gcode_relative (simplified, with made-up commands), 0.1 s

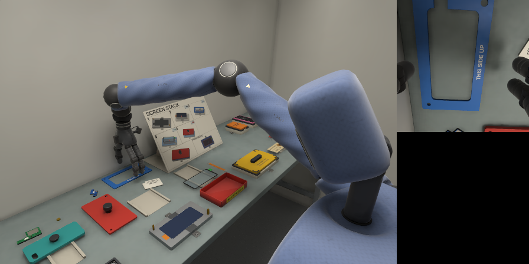R 918 117 58, -1 0 -100, -97 -26 1, 121, tips 0 -73 177, 15 71 178, -15 71 178. Base. Camera -87 397 632, 78 -50 -39, -54 -84 -1

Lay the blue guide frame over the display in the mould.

G91 G1 X0.5 Y0.6 Z-7.0 A0.1 B0.0 C0.3 S121.8
